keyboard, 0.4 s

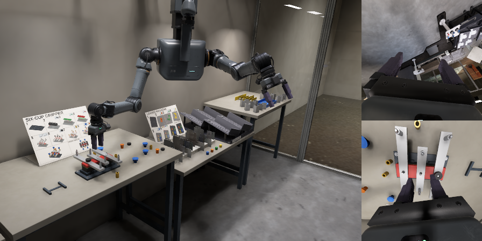R -437 648 1463, 0 100 -1, -39 -1 -92, 43. L 492 301 1302, 45 83 -34, 88 -36 29, 94. Base. Camera 1658, 2 31 95, 100 -5 0

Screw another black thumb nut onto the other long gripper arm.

R> d65 f12 w60 e8
